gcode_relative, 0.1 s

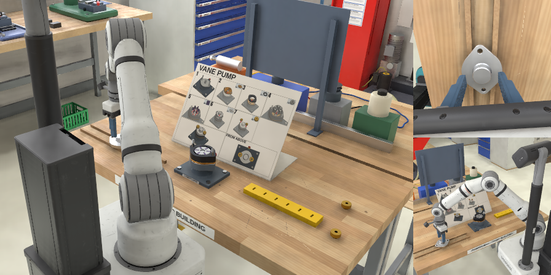R 346 528 914, 0 1 -100, 98 19 0, 52. Base. Camera -474 -720 1675, 63 62 -47, 72 -70 3

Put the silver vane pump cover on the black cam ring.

G91 G1 X-0.1 Y0.1 Z-1.9
